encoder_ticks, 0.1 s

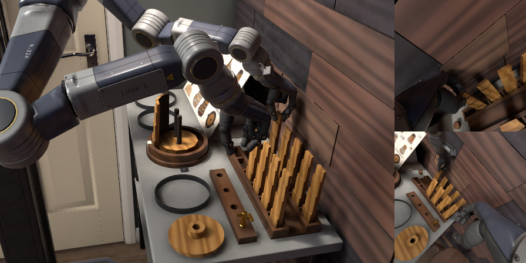R joints 102 57 -85 110 71 -69 -18, 398 -371 274, 0 0 -100, 94 34 0, 26, tips 15 26 124, 24 67 125, 6 67 125, -10 40 66, -21 39 59. L joints -17 50 -39 46 1 -64 51, 621 -77 167, 0 0 -100, -100 0 0, 5, tips 15 -36 124, 24 -55 125, 6 -55 125, -10 -40 62, -21 -39 56. Torso joints 789. Base. Camera 149 -1027 703, 21 84 -50, 97 -23 3
3214,2695,1080,3302,2853,1258,1842,26,15,26,124,24,67,125,6,67,125,-10,40,66,-21,39,59,1851,2621,1609,2576,2058,1321,2623,5,15,-36,124,24,-55,125,6,-55,125,-10,-40,62,-21,-39,56,789,0,0,2048

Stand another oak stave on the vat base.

3214,2695,1080,3303,2852,1258,1843,25,15,27,124,24,67,125,6,67,125,-10,40,66,-21,39,60,1878,2614,1613,2654,2074,1272,2574,0,17,-52,119,22,-48,122,6,-49,121,-10,-40,59,-20,-40,55,789,0,0,2048
